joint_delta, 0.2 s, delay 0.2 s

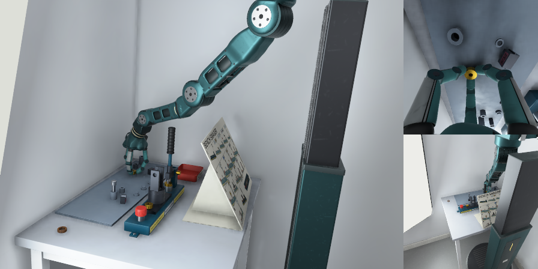R joints 23 37 32 -4 -30 -167, 575 -199 25, 2 7 -100, -86 52 2, 21, tips 0 -19 152, 16 9 153, -15 9 153. Torso joints 801. Base. Camera -7 1112 563, 22 -94 -25, -97 -25 8

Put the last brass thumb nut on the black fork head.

R500479566505455494484t500511495i485491492m515492492 B500500500
